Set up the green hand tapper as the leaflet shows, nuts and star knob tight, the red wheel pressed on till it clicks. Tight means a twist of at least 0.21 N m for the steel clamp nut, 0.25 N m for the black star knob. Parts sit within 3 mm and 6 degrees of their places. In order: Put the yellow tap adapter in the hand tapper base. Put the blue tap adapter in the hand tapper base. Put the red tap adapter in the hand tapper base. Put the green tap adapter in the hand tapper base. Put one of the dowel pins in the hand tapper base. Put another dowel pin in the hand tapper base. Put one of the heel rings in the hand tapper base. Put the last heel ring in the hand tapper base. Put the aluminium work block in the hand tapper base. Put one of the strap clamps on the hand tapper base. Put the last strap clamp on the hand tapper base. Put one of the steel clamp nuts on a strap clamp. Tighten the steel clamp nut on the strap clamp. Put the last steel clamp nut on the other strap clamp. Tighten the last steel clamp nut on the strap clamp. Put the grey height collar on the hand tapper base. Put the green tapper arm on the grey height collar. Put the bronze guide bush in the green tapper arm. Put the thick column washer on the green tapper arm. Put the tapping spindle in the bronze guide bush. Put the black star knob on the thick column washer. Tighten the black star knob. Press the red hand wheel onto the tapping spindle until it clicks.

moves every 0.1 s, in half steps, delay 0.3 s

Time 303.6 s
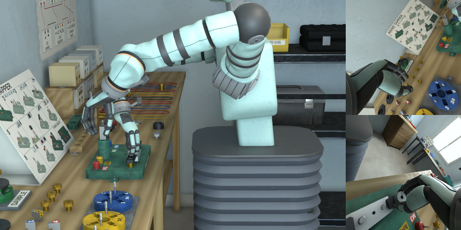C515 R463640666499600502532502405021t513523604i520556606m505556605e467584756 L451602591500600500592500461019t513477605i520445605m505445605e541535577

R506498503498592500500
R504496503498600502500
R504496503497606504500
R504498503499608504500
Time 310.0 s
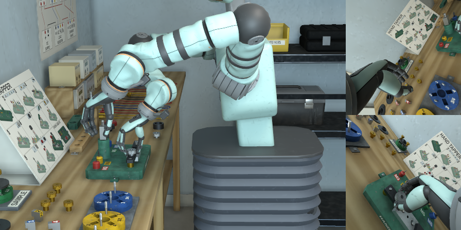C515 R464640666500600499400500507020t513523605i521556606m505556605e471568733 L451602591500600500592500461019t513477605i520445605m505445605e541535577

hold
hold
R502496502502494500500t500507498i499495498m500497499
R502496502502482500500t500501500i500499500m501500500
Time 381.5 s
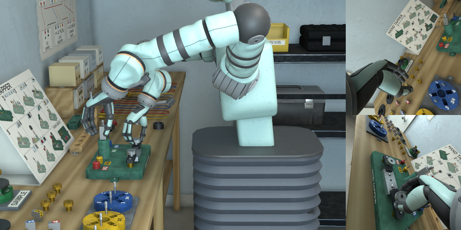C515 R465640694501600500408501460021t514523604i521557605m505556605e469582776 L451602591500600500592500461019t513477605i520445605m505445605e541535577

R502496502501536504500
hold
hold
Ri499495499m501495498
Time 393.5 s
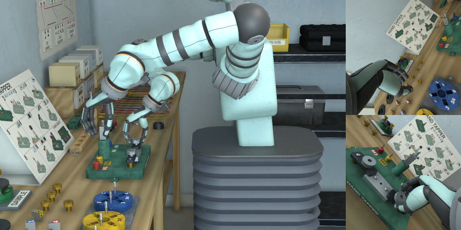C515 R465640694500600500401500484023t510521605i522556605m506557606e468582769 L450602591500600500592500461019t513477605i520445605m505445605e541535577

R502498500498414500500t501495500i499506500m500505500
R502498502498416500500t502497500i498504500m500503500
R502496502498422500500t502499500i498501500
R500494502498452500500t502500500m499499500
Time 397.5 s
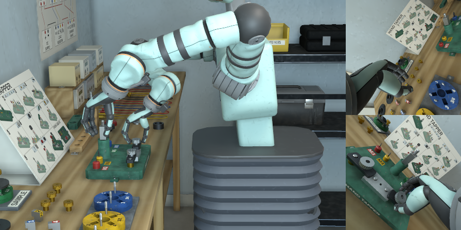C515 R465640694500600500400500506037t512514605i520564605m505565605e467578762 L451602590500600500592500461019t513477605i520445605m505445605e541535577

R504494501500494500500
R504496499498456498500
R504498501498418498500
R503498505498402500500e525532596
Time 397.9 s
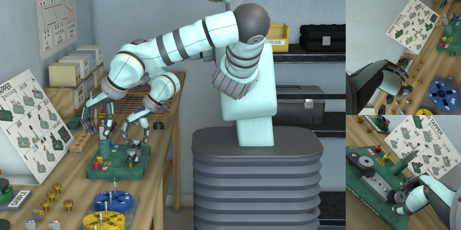C515 R465640694500600500400500505037t513514605i520564605m505564605e467578762 L451602591500600500592500461019t513477605i520445605m505445605e541535577

R501498504498398502500
R502496502498396502500
R502496502498398500500
R502498502498400500500
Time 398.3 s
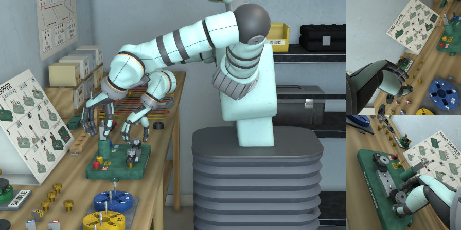C515 R466640694501600501415501447036t513515605i520564605m505564605e471585781 L451602591500600500592500461019t513477605i520445605m505445605e541536577

R500498500498402500500
R498496502498402500500
R498494502498400500500
R500494500496398497500
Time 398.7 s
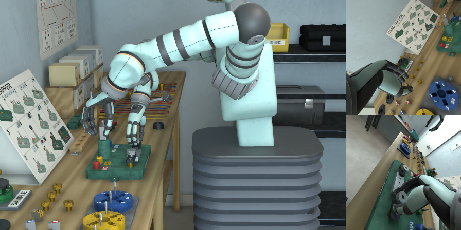C515 R466640695500600502477502403036t513515605i520564605m505564605e473579788 L451602591500600500592500461019t513477605i520445605m505445605e541536577

R504496499496402497500
R504496499498438498500
R504496501500478498500
hold
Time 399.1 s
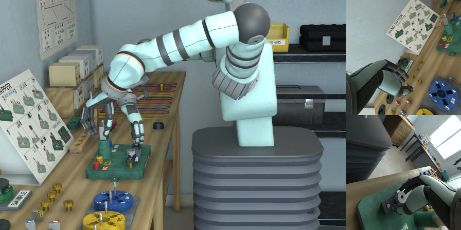C515 R465640694499600500551500414036t513515605i520564605m505564605e471584780 L450602591500600500592500461019t513477605i520445605m505445605e541536577

hold
Rt500503500i500498500m500498500
Rt500505500i500495500m500495500
Rt500505500m500495500
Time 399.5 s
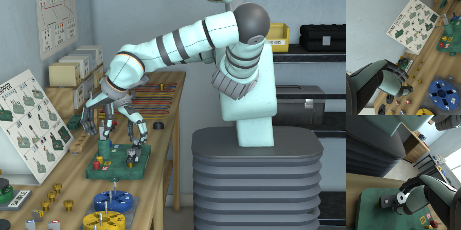C515 R466640694500600500566500425036t513515605i520564605m505564605e470585778 L451602591500600500592500461019t513477605i520445605m505445605e541535577

Rt500505500i500495500m500495500
Rt500505500i500495500m500495500
Rt500500499i500495500m500495500
Ri500495500m500495500
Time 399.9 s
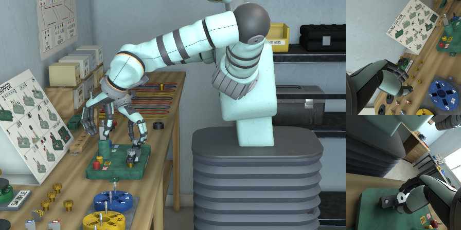C515 R466640694500600500566500425028t513519605i520560605m505559605e470585778 L450602591500600500592500461019t513477605i520445605m505445605e541536577

Ri500495500m500500499
Ri500495500
Rt500504500i499499500m500497499
Rt501513498i499495498m500492498
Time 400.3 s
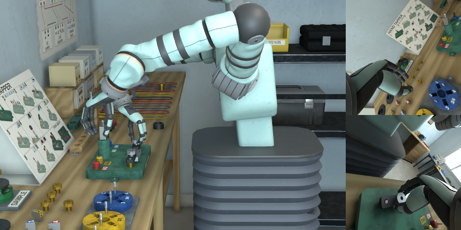C515 R466640694500600500566500425024t513519604i521554606m505556605e470585778 L451602591500600500592500461019t513477605i520445605m505445605e541535577

Rt501515497i498494498m500491498
R502498502500502500500t501515496i499493497
R502498502500530500500t501516496m499491497
R502498502500564502500i499493498
R502498502500578502500t503517495i498492497m499490496
R500498502500582500500t505518494i498491497m500489495
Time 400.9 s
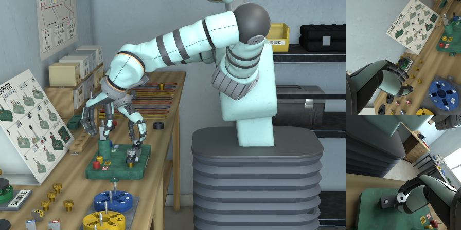C515 R466640694501600500563500422021t513521604i520553605m506555605e471584780 L450602591500600500592500461019t513477605i520445605m505445605e541535577

R500498502500582500500t508521494i498490497m500487495e507462520
R498498502500582500500t506521493m499485494
R497498504500582500500m498484493
R493498505500582502500t503519494i498494498
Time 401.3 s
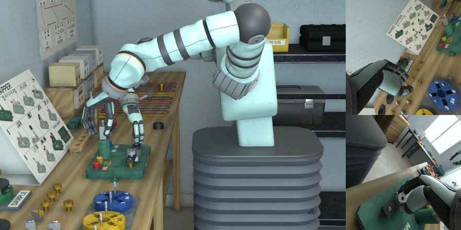C515 R466640694500600501508501400019t510522604i521552605m506557606e473577787 L451602591499600500592501461019t513477605i520445605m505445605e541536577

R493498505500584502500t500515495m498482492
R491496506500580502500
R490496510499552504500t497512495i499495498m498479490
Rt498515494i499495498m499483494
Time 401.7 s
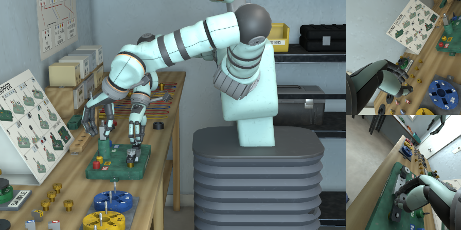C515 R467640693501600500449501414011t517529603i520547604m506557606e472580785 L451602590500600500592500461019t513477605i520445605m505445605e541536577

R493498517502506502500i499495499m500483494
hold
Ri499495498m501482493
R491498515
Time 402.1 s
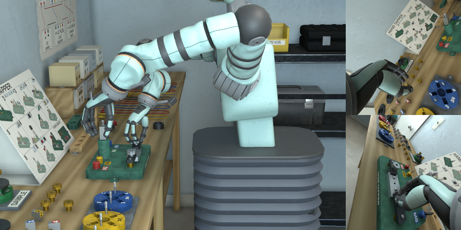C515 R467640692501600499426500433005t519533602i519544603m503557606e471581782 L451602590500600500592501461019t513477605i520445605m505445605e541535577

Rt495506498i499500499m500486495
Rt494493501i501510501m499497497
Rt493483503i500517502m499505499
Rt493481502i500517501m500506498
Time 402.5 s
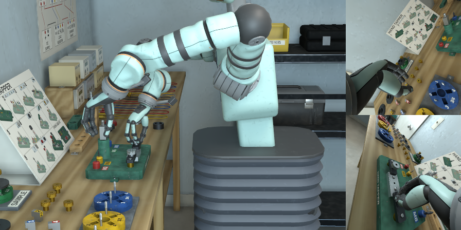C515 R467640693500600499426500433005t520534602i520545603m506557607e471581782 L451602590500600500592501461019t513477605i520445605m505445605e541535577

Rt491483502i500514501m500506499
Ri500506500
Rt499498500i500501500m500501500
Rt501502500
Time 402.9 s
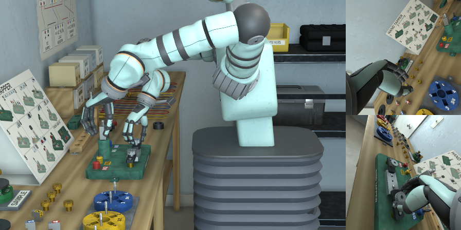C515 R465640695500600499425500434031t514518604i520561605m505562605e471581783 L450602591500600500592500461019t513477605i520445605m505445605e540535577

R502498498
R502498502500496500500
R501498504500460500500
R502500502500420498500
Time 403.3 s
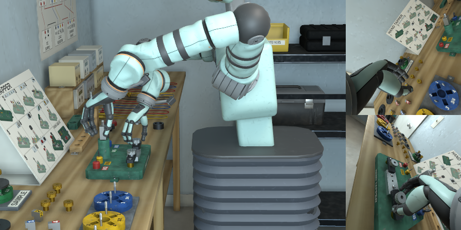C515 R466640694500600500425500434038t512514605i520564605m505564605e471581783 L451602591500600500592500461019t513477605i520445605m505445605e541535577

R502498502500408498500
R502496502498408500500
R500494500498410502500e497486493
R498494500498410502500
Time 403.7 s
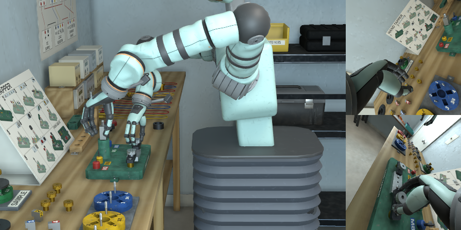C515 R466641694501600501457502410036t513515605i520564605m505564605e473579786 L451602591500600500592500461019t513477605i520445605m505445605e541535577

R500496500498406500500
R502496500498402498500
R504496501498418498500
R504496499498458498500
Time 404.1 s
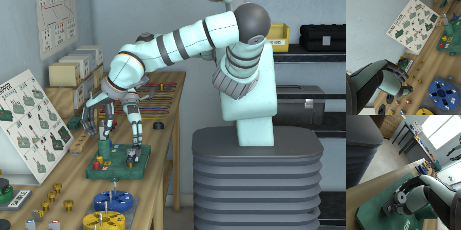C515 R465640694499600501534501406036t513515605i520564605m505564605e472579784 L451602591500600500592500461019t513477605i520445605m505445605e541535577

R504496501500488500500
hold
R502498502
Rt500505500i500495500m500496500
